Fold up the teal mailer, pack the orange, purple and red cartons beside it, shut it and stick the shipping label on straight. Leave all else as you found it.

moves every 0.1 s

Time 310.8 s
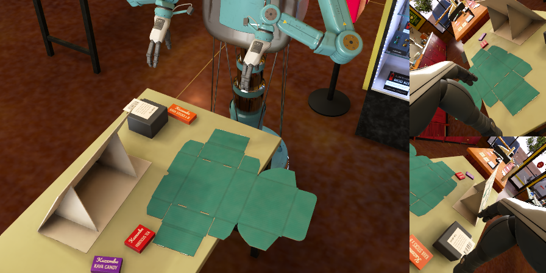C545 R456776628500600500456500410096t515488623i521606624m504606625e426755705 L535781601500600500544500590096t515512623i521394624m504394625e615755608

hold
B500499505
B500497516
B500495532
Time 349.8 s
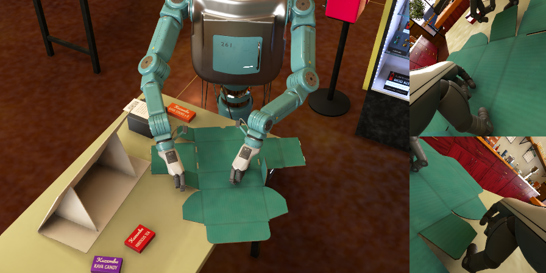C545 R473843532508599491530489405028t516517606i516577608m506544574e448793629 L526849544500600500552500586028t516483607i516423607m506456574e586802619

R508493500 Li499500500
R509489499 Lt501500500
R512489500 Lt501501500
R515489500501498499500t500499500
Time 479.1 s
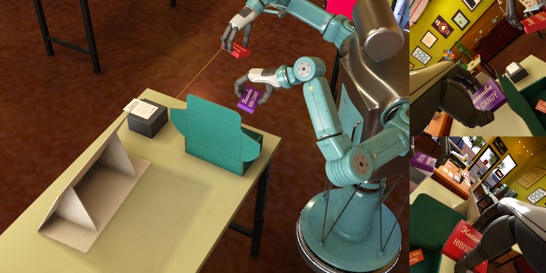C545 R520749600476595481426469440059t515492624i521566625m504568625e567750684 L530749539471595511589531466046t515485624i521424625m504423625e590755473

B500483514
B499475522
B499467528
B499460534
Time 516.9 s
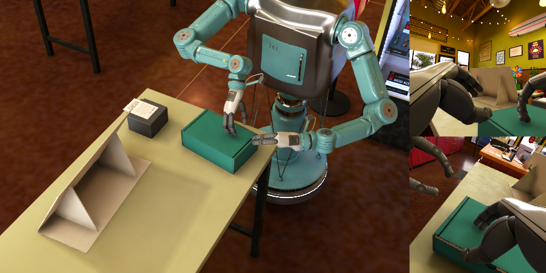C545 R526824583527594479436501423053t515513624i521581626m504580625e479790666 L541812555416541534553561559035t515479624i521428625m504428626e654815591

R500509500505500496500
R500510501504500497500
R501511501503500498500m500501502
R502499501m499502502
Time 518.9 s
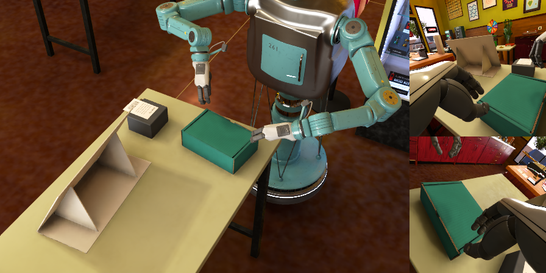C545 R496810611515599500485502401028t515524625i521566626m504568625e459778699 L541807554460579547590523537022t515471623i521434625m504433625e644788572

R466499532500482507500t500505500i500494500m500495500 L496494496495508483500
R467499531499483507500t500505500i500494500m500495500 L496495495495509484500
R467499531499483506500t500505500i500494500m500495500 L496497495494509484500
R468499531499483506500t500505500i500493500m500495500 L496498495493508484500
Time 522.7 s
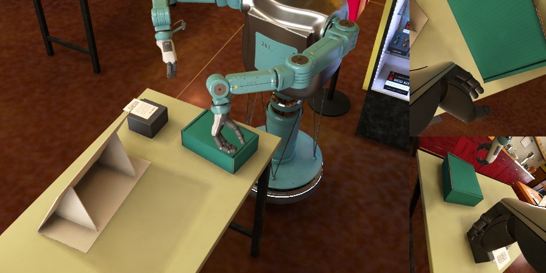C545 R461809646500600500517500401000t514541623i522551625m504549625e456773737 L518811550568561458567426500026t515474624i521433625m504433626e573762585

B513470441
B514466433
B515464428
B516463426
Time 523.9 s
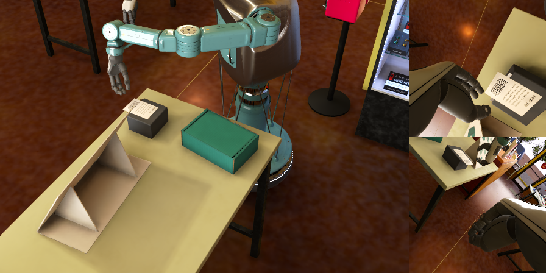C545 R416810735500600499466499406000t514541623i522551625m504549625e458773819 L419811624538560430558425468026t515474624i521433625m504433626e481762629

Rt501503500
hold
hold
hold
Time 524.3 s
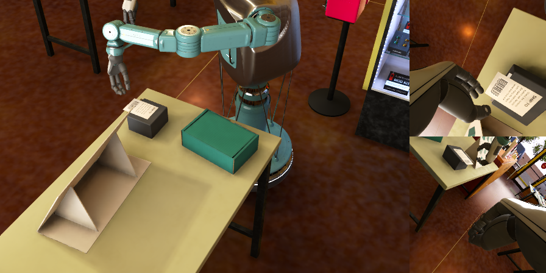C545 R416809734500600500466500406000t514542624i522551625m504549625e458773819 L419811623538561430558426468026t515474624i521433625m504433626e481762629

hold
hold
L500517502500501500500
L500533504
L501537503500501500500
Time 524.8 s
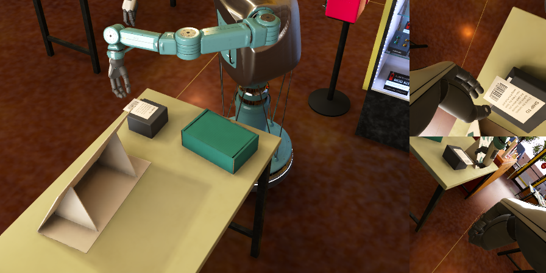C545 R416809734500600500466500406000t514542624i522551625m504549625e458773819 L419818624538561430558425467026t515474624i521433625m504433626e481765629

L501531501
L504522498
L507514496
L512507493
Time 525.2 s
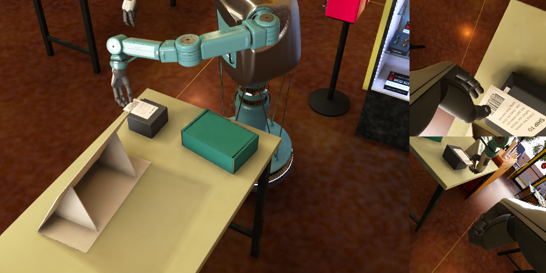C545 R416809734500600500466500406000t514542624i522551625m504549625e458773819 L421828623537560430558426467026t515474624i521433625m504433626e482771626

L514501492
L511494493
L506489497
L503488499
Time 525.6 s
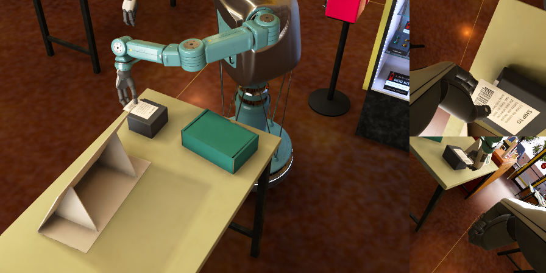C545 R416809734500600500466500406000t514542624i522551625m504549625e458773819 L425826621537561430558426467026t515474624i521433625m504433626e485770619

L502489499
L501493498
hold
L500500500
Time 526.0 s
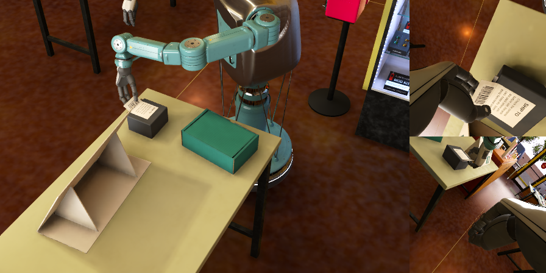C545 R416809734500600500466500406000t514542624i522551625m504549625e458773819 L426823620537561430558426467026t515474624i521433625m504433626e485768618

hold
Rt500502499 Lt500498500i500502500m500503500
Lt500496500i500504500m500505500
L500499500t500496500m500506499
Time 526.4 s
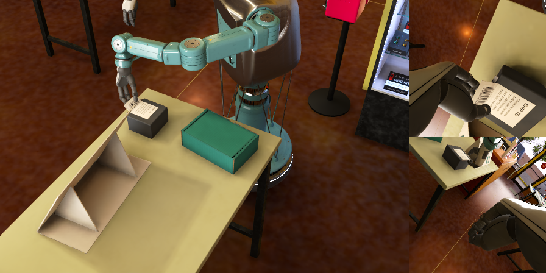C545 R416809734500600500466500406000t514542624i522551625m504549625e458773819 L426823621537561430558426467020t515471624i521435625m504436626e485768618

Lt500496500i500504500m500506499
Lt500497500i500504500m500505500
Lt500497500i500504500m500504500
Lt500497500i500504500m500504500
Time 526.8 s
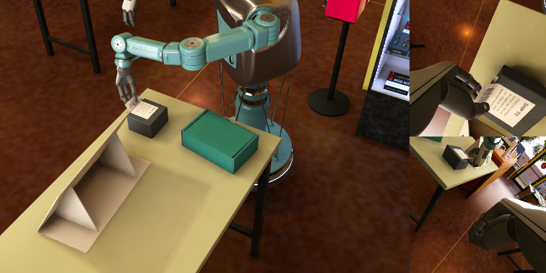C545 R416809734500600500466500406000t514542624i522551625m504549625e458773819 L426823621537561430558426467011t516468624i521440625m504442625e485768618

Rt501502499 Lt500496500i500504500m500505500
Li500505500
Lt499496500i500505500m500505500
Lt499496500i500505500m500504500
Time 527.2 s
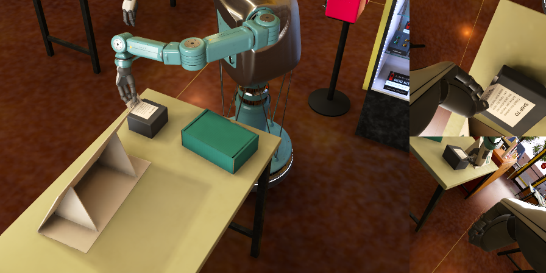C545 R416809734500600500466500406000t514541623i522551625m504549625e458773819 L426823621537561430558426467003t516464624i521445625m504447625e485768618

Lt500496500i500505500
Lt500498500
Lt500496498i500503498m500501499
Lt501491497i500505497m500502499
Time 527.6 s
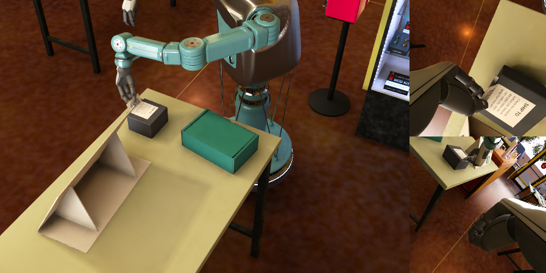C545 R416809734500600500466500406000t514541623i522551625m504549625e458773819 L426823621537561430558426467000t515462624i521447626m504449625e485768618

L501499499t501488496i499508496m500503498
Lt501490497
L500498500m500504498
hold
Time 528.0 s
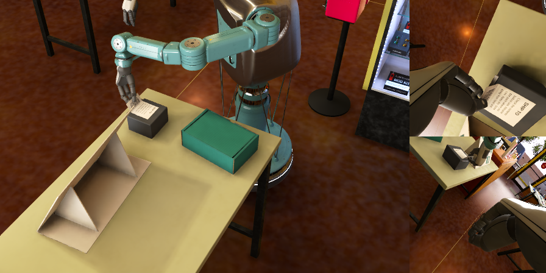C545 R416809734500600500466500406000t514541623i522551625m504549625e458773819 L426822621537561430558426467000t515461624i520448625m504450625e485768618

hold
L501499499
L503492498500500501500e503492494
L506486496
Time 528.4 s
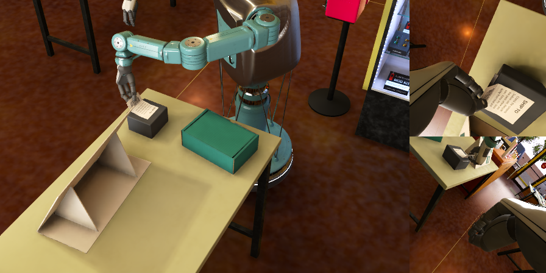C545 R416809734500600500466500406000t514541623i522551625m504549625e458773819 L427820620537561430559426467000t515461624i520448625m504450624e486767617

L508482495501500501500
L509482495501500501500
L508482495501500502500t500495498i500504499m500502499
L507483496
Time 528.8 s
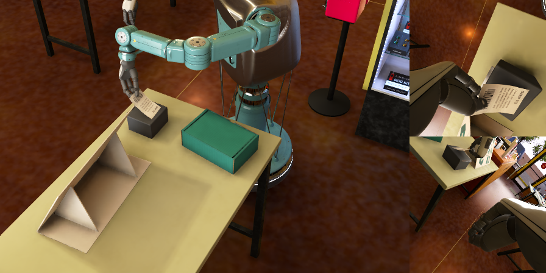C545 R416809734500600500466500406000t514541623i522551625m504549625e458773819 L430813618535563430560428466000t515460624i520448625m504450625e489762612

L507482496501500501500
L507481496
L505476497498499495500
L502473499494499490500
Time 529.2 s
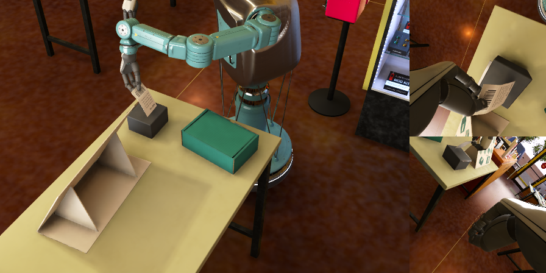C545 R416809734500600500466500406000t514541623i522551625m504549625e458773819 L433805617537562430559427466000t515461624i520448625m504450625e491758610

L500481501495500492500
L500493501498500496500
hold
hold
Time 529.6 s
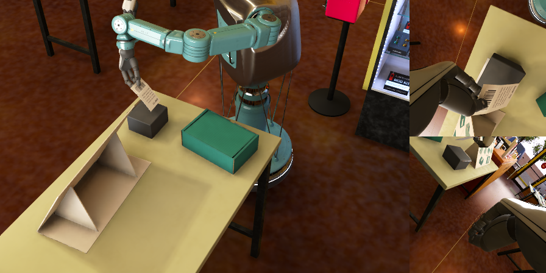C545 R416809734500600500466500406000t514541623i522551625m504549625e458773819 L433800617541556428553421469000t515461624i520449625m504450625e488756614

B500500501
B499500507
B497501520
B495502534
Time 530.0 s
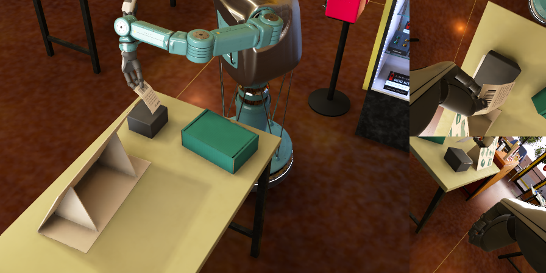C545 R416809729500600499470500405000t514541623i522551625m504549625e456773817 L438800612544556430554421472000t515461624i520449625m504450625e491756613

B493502547
B492502557
Rt501503499 B491502565
B490502570
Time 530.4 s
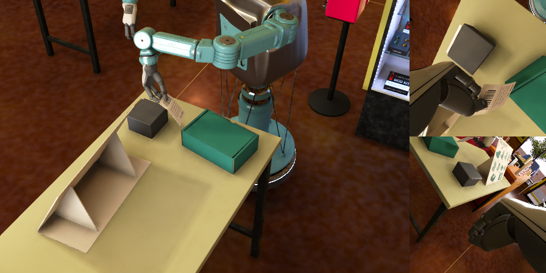C545 R420809705500600500487500401000t515542623i522551625m504549625e444773799 L462800593556556439559421482000t515461624i520449625m504450625e513756604

B490502573
B490502572
Rt501503500 B491502569
B491502563
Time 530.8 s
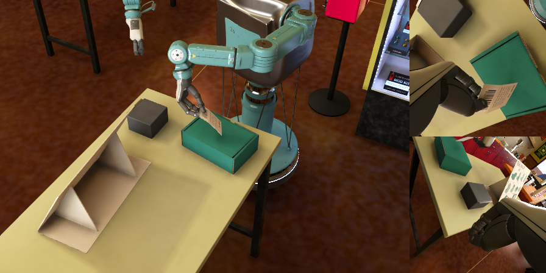C545 R431809677500600500509500400000t515542624i522551625m504549625e433773774 L496800577568556452561421495000t515461624i520449625m504450625e543756599

B492502554
B494501543
B496501531
B498501517
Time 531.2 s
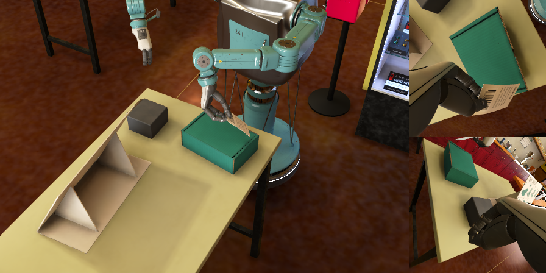C545 R439809663500600500521500402000t515542624i522551625m504550625e429773757 L515800572573556461561421502000t515461624i520449625m504450625e563756599

hold
hold
hold
hold
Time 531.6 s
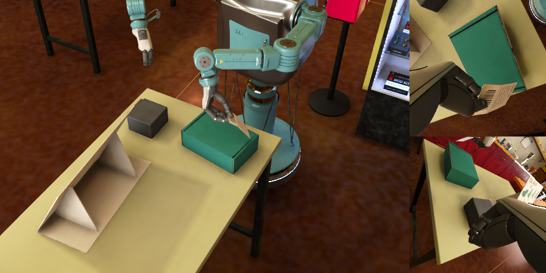C545 R439809663500600500521500402000t515542624i522551625m504550625e429773756 L516800572573556461561421502000t515461624i520449625m504450625e564756599

hold
R511496482498500500500 L500497501500508500500
R522493465496500499500t500502499 L500494503500516500500
R528494455494499499500 L501492503501520500500
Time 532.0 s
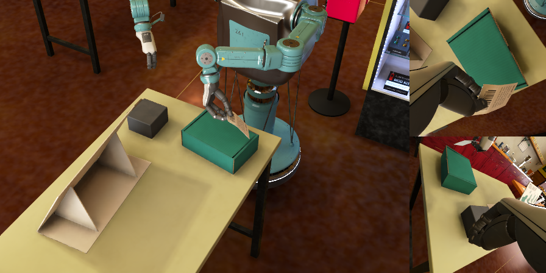C545 R445808653501600496521496402000t514542624i522551625m504550625e428774750 L515799572567556451561421493000t515461624i520449625m504450625e566756598

R528498454494500499500 L502492504501520500500
R528502455494500499500 L500493505501519500500
R528503455494500499500t501502499e503507459 L499494506501519500500
R528505455494499499500 L499495506501519500500
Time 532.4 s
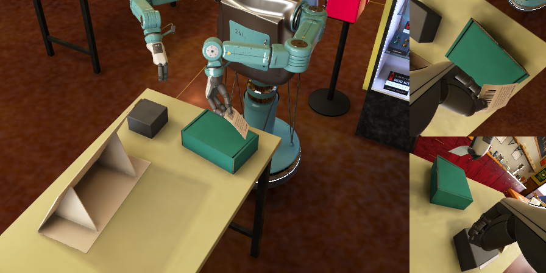C545 R457808633503599488522488403000t514542624i522551625m504550625e428778732 L515796574550556434556421475000t515461624i520449625m504450625e572754596

R528505455494499499500 L499496507501520499500
R529505455494500499500 L499497507501520499500
R528506455494500499500 L499498508501519500500e512497497
R528507455494500499500 L499499508501519500500
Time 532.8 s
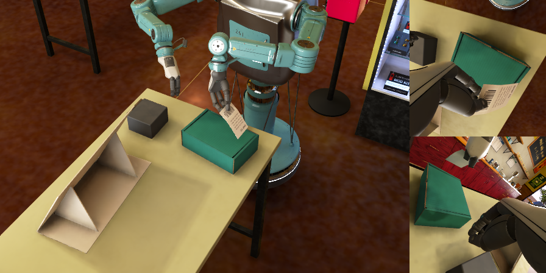C545 R469811614505598480522480405000t514541623i522551625m504550625e433782714 L513794577529557423547421459000t515461624i520449625m504450625e577754595

R528508455494500498500 L499499507500519500500
R528510455494499498500 L498501507500519500500
R526511457494499499500 L498501506501520499500
R521512466495500500500 L499501507501520499500
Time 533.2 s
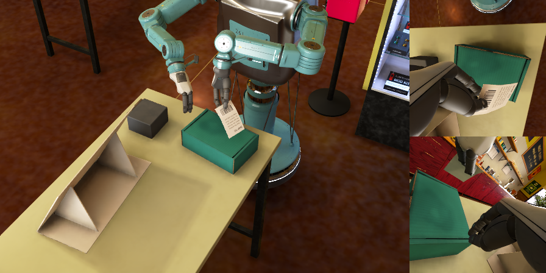C545 R481815595507596473523472407000t514541623i522551625m504550625e443786698 L512795579507557418532421447000t515461624i520449625m504450625e581754593

R514513477496500500500e513506484 L499502507501519500500
R506508489 L499503507500519500500t499494498m501502499
L498504506500520499500
R500500500 L499503505500520499500e512501498
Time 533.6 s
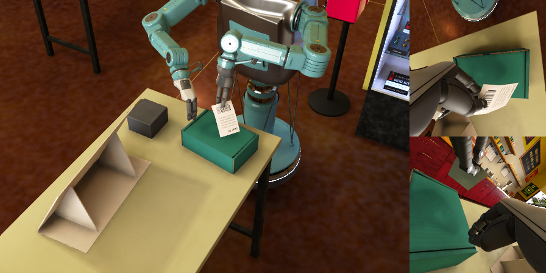C545 R483817591507595470523469408000t514541623i522551625m504550625e446788694 L510796582483558420515421440000t515461624i520449625m504450625e586756592

L499504504501519499500e513502498
L499505504501519500500e513504498
L499506504500519500500e513505498
L500506504500520499500
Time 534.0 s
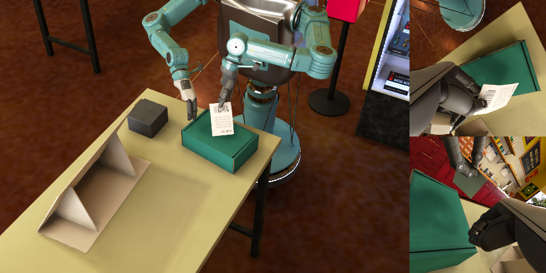C545 R483817591507595470523469408000t514541623i522551625m504550625e446788694 L509798584462558428498421438000t514461624i520449625m504450625e591757591

L500506503500520499500
L500507501500520499500
L500507501500519500500
L501507500500519500500
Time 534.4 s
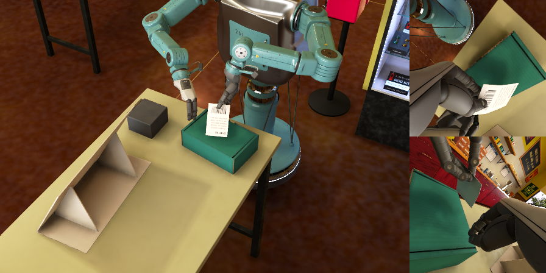C545 R483817591507595470523469408000t514541623i522551625m504550625e446788694 L508801585443558442479422442000t514461624i520449625m504450625e596760591

L501507500500520499500
L501507499500520499500
L500508499500520499500
L500508499499520500500
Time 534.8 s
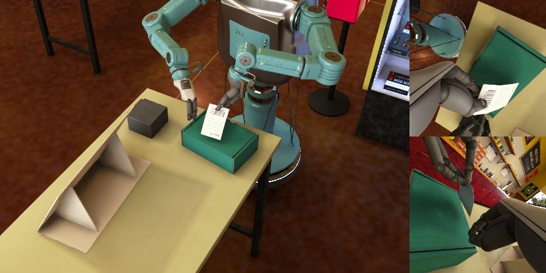C545 R483817591507595470523469408000t514541623i522551625m504550625e446788694 L508804586430559461462422450000t514461624i520449625m504450625e599763591

L501508499499519500500
L501506498500515500500
Rt501503499 L500504499500511500500
L500502499500506500500
